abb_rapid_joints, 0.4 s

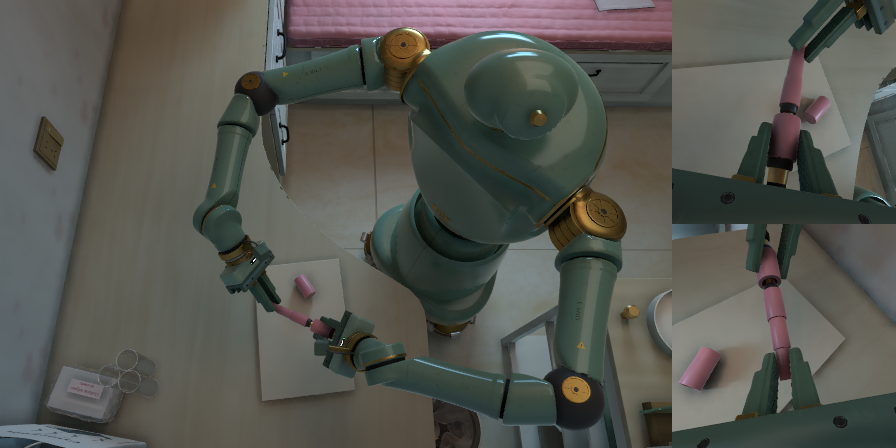R joints 95 35 -86 79 -74 64 -111, 616 -64 871, 3 76 -65, 84 34 43, 13. L joints 115 37 -111 98 -70 42 -27, 570 49 877, 11 -66 -74, -87 -42 25, 26. Torso joints 198. Base. Camera 704 218 1938, -26 -29 -92, -76 64 2
T_ROB_R: MoveAbsJ [94.7,35.2,-86.0,78.6,-74.2,63.7,-111.1], vmax, fine, tool0;
T_ROB_R: g_MoveTo 13.2;
T_ROB_L: MoveAbsJ [114.6,37.1,-111.2,97.8,-70.3,42.3,-26.5], vmax, fine, tool0;
T_ROB_L: g_MoveTo 25.8;
Set_torso [198.4];
Set_base [0.0,0.0,0.0];

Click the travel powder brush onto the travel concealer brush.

T_ROB_R: MoveAbsJ [94.6,35.2,-85.9,78.6,-74.1,63.7,-111.1], vmax, fine, tool0;
T_ROB_R: g_MoveTo 0.0;
T_ROB_L: MoveAbsJ [114.7,36.8,-111.2,97.6,-70.4,42.2,-26.3], vmax, fine, tool0;
T_ROB_L: g_MoveTo 0.0;
Set_base [0.0,-0.1,0.0];
